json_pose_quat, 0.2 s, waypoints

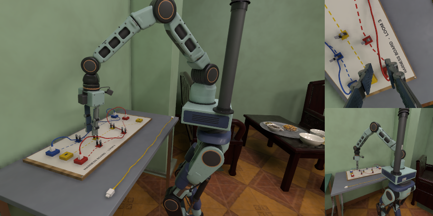R 462 348 140, 9 0 -100, -97 21 -9, 32. Base. Camera -54 883 456, 31 -90 -29, -94 -34 4
{"arm": {"position": [0.462, 0.348, 0.140], "rotation": [0.037, -0.628, 0.777, -0.030], "gripper": 0.032}, "base": [0.000, 0.000, 0.000]}

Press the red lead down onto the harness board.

{"arm": {"position": [0.459, 0.346, 0.121], "rotation": [0.043, -0.621, 0.782, -0.028]}}
